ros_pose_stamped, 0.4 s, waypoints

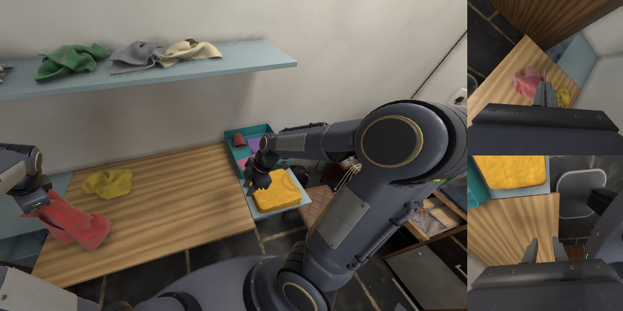R 366 -170 1012, 0 31 -95, -100 0 0, 29. L 427 469 1117, 12 51 -85, 77 50 40, 2. Base. Camera 49 -22 1573, 65 -19 -73, -28 -96 0
right_pose: {position: {x: 0.3662, y: -0.1702, z: 1.0121}, orientation: {x: -0.699, y: 0.697, z: 0.111, w: 0.110}}
right_gripper: {position: 0.0290}
left_pose: {position: {x: 0.4274, y: 0.4694, z: 1.1167}, orientation: {x: -0.425, y: -0.863, z: -0.264, w: 0.063}}
left_gripper: {position: 0.0023}
base: {forward: 0.0000, left: 0.0000, turn_left: 0.000}

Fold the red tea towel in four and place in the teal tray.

right_pose: {position: {x: 0.3663, y: -0.1700, z: 1.0121}, orientation: {x: -0.699, y: 0.697, z: 0.111, w: 0.110}}
left_pose: {position: {x: 0.4366, y: 0.4107, z: 1.1688}, orientation: {x: -0.504, y: -0.819, z: -0.252, w: 0.109}}
left_gripper: {position: 0.0000}
